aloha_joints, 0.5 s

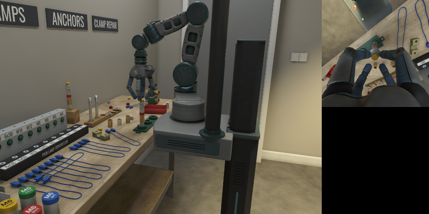R joints 72 -79 -17 139 0 58 -4, 329 -135 176, 0 0 -100, 98 18 0, 38, tips 0 -28 157, 29 0 158, 0 29 158, -28 0 157. Torso joints 586. Base. Camera -147 1024 452, 29 -92 -26, -95 -31 1
[1.262, -1.371, -0.294, 2.426, 0.001, 1.009, -0.072, 0.24, 0.000, -0.028, 0.157, 0.029, 0.000, 0.158, 0.000, 0.029, 0.158, -0.028, 0.000, 0.157, 0.586, 0.000, 0.000, 0.000]

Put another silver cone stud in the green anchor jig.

[1.137, -1.165, -0.014, 2.069, -0.002, 1.084, -0.391, 0.24, 0.000, -0.029, 0.157, 0.029, 0.000, 0.157, 0.000, 0.029, 0.157, -0.028, 0.000, 0.157, 0.586, 0.000, 0.000, 0.000]
